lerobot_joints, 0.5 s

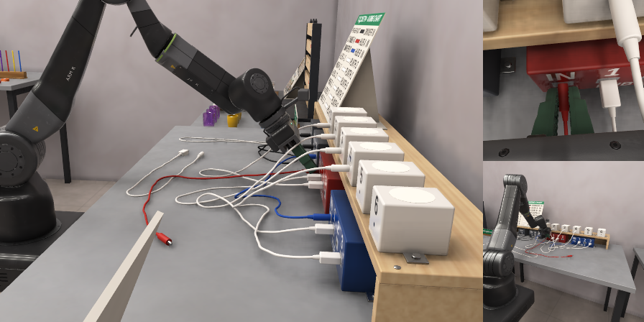R joints -17 39 87 -35 19 47, 713 103 46, 63 0 -78, 0 -100 0, 11. Torso joints 299. Base. Camera 642 -938 362, -8 96 -28, 100 9 1
{"j1.pos": -17.3, "j2.pos": 39.4, "j3.pos": 86.8, "j4.pos": -35.0, "j5.pos": 19.2, "j6.pos": 47.1, "grip.pos": 10, "t1.pos": 299.1, "forward.pos": 0.0, "left.pos": 0.0, "turn_left.pos": 0.0}

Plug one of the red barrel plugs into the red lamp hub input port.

{"j1.pos": -17.4, "j2.pos": 39.6, "j3.pos": 85.8, "j4.pos": -32.9, "j5.pos": 20.3, "j6.pos": 44.9, "grip.pos": 21, "t1.pos": 299.1, "forward.pos": -0.4, "left.pos": 0.0, "turn_left.pos": 0.0}
